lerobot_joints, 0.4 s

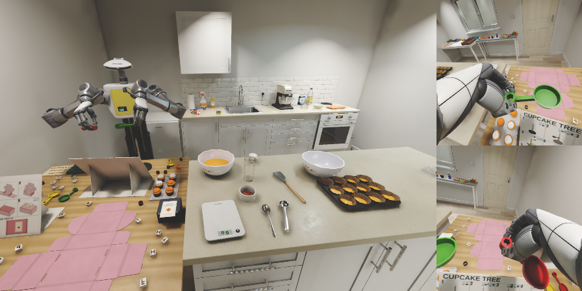R joints 66 40 -44 112 35 -102 101, 721 -116 469, 27 29 -92, 85 -52 9, 19, tips 16 33 134, 26 68 135, 8 67 135, -11 47 60. L joints 63 37 -35 109 41 -99 87, 721 108 469, 13 -37 -92, -94 -35 0, 18, tips 16 -33 133, 26 -67 135, 7 -69 135, -11 -46 60. Torso joints 852. Base. Camera 1847 244 779, -87 28 -41, 32 95 -1
{"right_j1.pos": 66.3, "right_j2.pos": 39.9, "right_j3.pos": -44.5, "right_j4.pos": 111.9, "right_j5.pos": 35.1, "right_j6.pos": -102.3, "right_j7.pos": 101.2, "right_grip.pos": 18, "right_thumb_x.pos": 15.6, "right_thumb_y.pos": 32.9, "right_thumb_z.pos": 134.3, "right_index_x.pos": 25.9, "right_index_y.pos": 68.3, "right_index_z.pos": 135.1, "right_middle_x.pos": 7.5, "right_middle_y.pos": 67.1, "right_middle_z.pos": 135.0, "right_ring_x.pos": -11.5, "right_ring_y.pos": 46.8, "right_ring_z.pos": 60.2, "left_j1.pos": 63.1, "left_j2.pos": 37.4, "left_j3.pos": -35.2, "left_j4.pos": 109.1, "left_j5.pos": 41.5, "left_j6.pos": -98.7, "left_j7.pos": 87.2, "left_grip.pos": 18, "left_thumb_x.pos": 15.8, "left_thumb_y.pos": -33.2, "left_thumb_z.pos": 133.4, "left_index_x.pos": 25.9, "left_index_y.pos": -66.6, "left_index_z.pos": 134.9, "left_middle_x.pos": 7.3, "left_middle_y.pos": -68.7, "left_middle_z.pos": 134.5, "left_ring_x.pos": -11.1, "left_ring_y.pos": -46.4, "left_ring_z.pos": 60.2, "t1.pos": 851.8, "forward.pos": 0.0, "left.pos": 0.0, "turn_left.pos": 0.0}

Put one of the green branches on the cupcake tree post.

{"right_j1.pos": 66.3, "right_j2.pos": 39.9, "right_j3.pos": -44.5, "right_j4.pos": 112.0, "right_j5.pos": 35.0, "right_j6.pos": -102.4, "right_j7.pos": 101.3, "right_grip.pos": 4, "right_thumb_x.pos": 13.6, "right_thumb_y.pos": 53.8, "right_thumb_z.pos": 127.3, "right_index_x.pos": 23.8, "right_index_y.pos": 56.3, "right_index_z.pos": 131.1, "right_middle_x.pos": 7.0, "right_middle_y.pos": 58.8, "right_middle_z.pos": 131.2, "right_ring_x.pos": -11.5, "right_ring_y.pos": 46.8, "right_ring_z.pos": 60.2, "left_j1.pos": 63.0, "left_j2.pos": 37.5, "left_j3.pos": -35.1, "left_j4.pos": 109.2, "left_j5.pos": 41.5, "left_j6.pos": -98.7, "left_j7.pos": 87.2, "left_grip.pos": 3, "left_thumb_x.pos": 7.8, "left_thumb_y.pos": -52.2, "left_thumb_z.pos": 127.3, "left_index_x.pos": 24.4, "left_index_y.pos": -59.4, "left_index_z.pos": 132.7, "left_middle_x.pos": 6.3, "left_middle_y.pos": -57.9, "left_middle_z.pos": 129.9, "left_ring_x.pos": -11.0, "left_ring_y.pos": -45.6, "left_ring_z.pos": 60.8, "t1.pos": 851.8, "forward.pos": 3.1, "left.pos": -17.7, "turn_left.pos": 0.3}
